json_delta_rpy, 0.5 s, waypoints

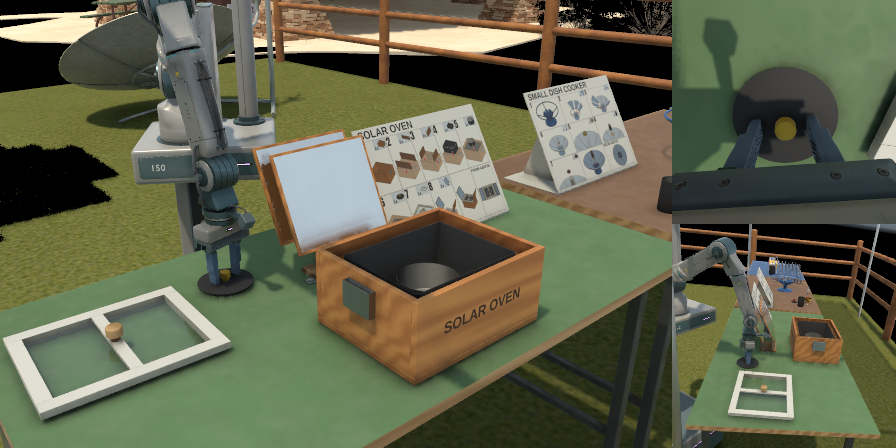R 493 107 26, -1 -1 -100, 72 -69 0, 48. Base. Camera 1750 244 656, -92 7 -39, 9 100 -2

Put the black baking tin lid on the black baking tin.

{"arm": {"position": {"x": 0.3, "y": -0.4, "z": 3.5}, "grip": 0.00}}
